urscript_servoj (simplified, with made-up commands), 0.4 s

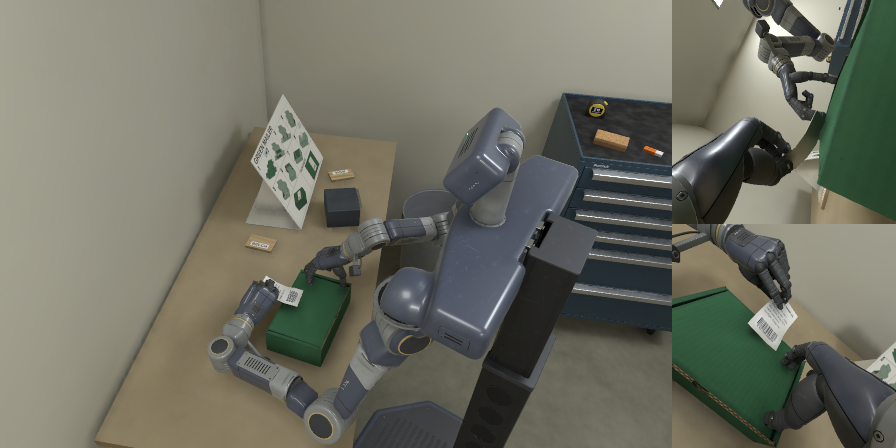R joints 38 36 -88 115 12 -83 41, 414 -22 92, 2 0 -100, 93 36 2, 73, tips 15 3 125, 24 91 125, 6 91 126, -9 40 66, -21 39 60. L joints 48 31 -52 63 118 -83 -134, 520 109 120, 52 -74 -43, 37 65 -67, 0, tips 15 -42 124, 24 -54 125, 4 -50 125, -10 -43 56, -22 -42 51. Torso joints 598. Base. Camera -141 816 1241, 39 -62 -68, -83 -55 2
right: servoj([0.6563, 0.6214, -1.5294, 2.0011, 0.2155, -1.4439, 0.7105])
right: rq_move(62)
right: set_thumb([0.015, 0.003, 0.125])
right: set_index([0.024, 0.091, 0.125])
right: set_middle([0.006, 0.091, 0.126])
right: set_ring([-0.009, 0.040, 0.066])
right: set_little([-0.021, 0.039, 0.060])
left: servoj([0.8389, 0.5441, -0.8992, 1.1020, 2.0608, -1.4451, -2.3325])
left: rq_move(255)
left: set_thumb([0.015, -0.042, 0.124])
left: set_index([0.024, -0.054, 0.125])
left: set_middle([0.004, -0.050, 0.125])
left: set_ring([-0.010, -0.043, 0.056])
left: set_little([-0.022, -0.042, 0.051])
set_torso([0.598])
set_base([0.000, 0.000, 0.0000])

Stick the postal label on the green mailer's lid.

right: servoj([0.6483, 0.6229, -1.5213, 1.9818, 0.2371, -1.4446, 0.7052])
right: rq_move(55)
right: set_middle([0.007, 0.095, 0.126])
right: set_little([-0.021, 0.040, 0.060])
left: servoj([0.8850, 0.5081, -0.9034, 1.2062, 2.0255, -1.4424, -2.3053])
left: set_thumb([0.016, -0.060, 0.117])
left: set_index([0.022, -0.046, 0.122])
left: set_middle([0.005, -0.041, 0.120])
left: set_ring([-0.010, -0.043, 0.055])
left: set_little([-0.021, -0.041, 0.052])
